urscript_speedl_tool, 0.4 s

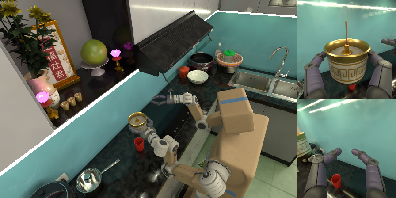R -28 801 962, -99 5 9, 9 12 99, 25, tips 0 -21 146, 0 21 147. L -122 778 735, -54 5 84, 84 0 54, 101, tips 0 60 147, 0 -57 147. Camera 1219, -5 63 77, 100 8 0

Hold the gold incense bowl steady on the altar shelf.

speedl(in_tool([0.059, -0.163, -0.013, 0.65, -0.09, -0.24]), a=5) # right
rq_move(204) # right
set_thumb([0.000, 0.000, 0.000]) # right
set_index([0.000, 0.000, 0.000]) # right
speedl(in_tool([-0.044, 0.011, 0.009, -0.26, 0.01, 0.01]), a=5) # left
rq_move(82) # left
set_thumb([0.000, 0.000, 0.000]) # left
set_index([0.000, 0.000, 0.000]) # left
